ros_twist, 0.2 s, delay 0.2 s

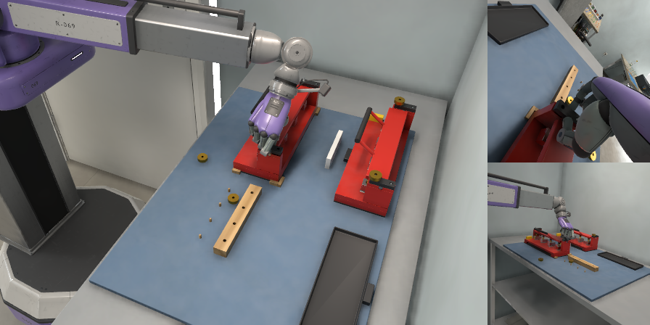R 722 99 102, -13 0 -99, 3 -100 -1, 0, tips 17 34 104, 18 63 104, 7 33 70, -8 29 64, -17 31 56. Base. Camera 1026 -629 820, -33 64 -69, 89 46 0

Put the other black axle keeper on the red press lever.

twist: {linear: {x: -0.002, y: -0.004, z: -0.004}, angular: {x: 0.00, y: 0.00, z: 0.00}}
gripper: {position: 0.000}
thumb: {thumb_x: 0.000, thumb_y: 0.000, thumb_z: 0.000}
index: {index_x: 0.000, index_y: 0.000, index_z: 0.000}
middle: {middle_x: 0.000, middle_y: 0.000, middle_z: 0.000}
ring: {ring_x: 0.000, ring_y: 0.000, ring_z: 0.000}
little: {little_x: 0.000, little_y: 0.000, little_z: 0.000}
cmd_vel: {linear: {x: 0.000, y: 0.000}, angular: {z: 0.00}}
